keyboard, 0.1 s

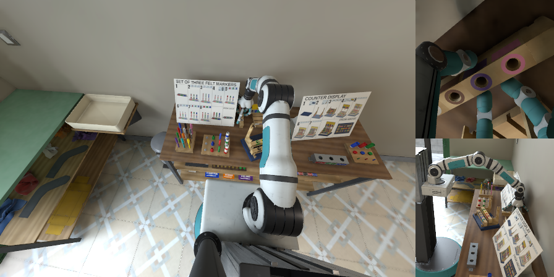R 258 811 713, -5 100 0, 99 5 -10, 37, tips 0 -26 147, 113 -37 129, 16 21 146, -16 21 147, -111 -36 130. Base. Camera 844, 0 86 51, 100 0 0

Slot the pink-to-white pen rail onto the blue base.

> x1 thumb 0 1 0 ring 1 -1 0 little 1 1 1
